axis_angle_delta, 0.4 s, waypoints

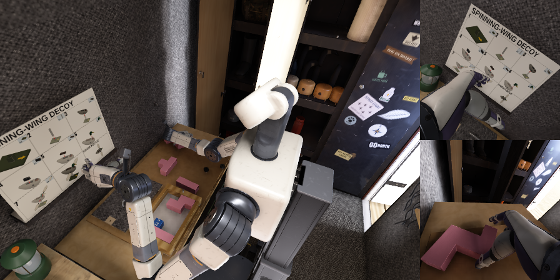R 608 -495 819, 25 -30 -92, -55 -83 12, 96, tips 15 -11 124, 24 103 125, 6 105 126, -10 40 66, -22 40 59. L 559 135 1221, 60 -72 -36, -77 -64 -3, 96, tips 15 12 123, 21 -106 124, 4 -106 125, -13 -107 122, -28 -104 102. Base. Camera 16 535 1841, 27 -71 -65, -91 -41 7

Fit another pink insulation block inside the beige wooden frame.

right position: 0.1 0.0 -1.5; rotation: -0.01 -0.06 -1.00 0.5; thumb: 0.0 0.0 0.0; index: 0.0 0.1 -0.1; middle: 0.0 0.0 0.0; ring: 0.0 0.0 0.0; little: 0.1 0.0 -0.1
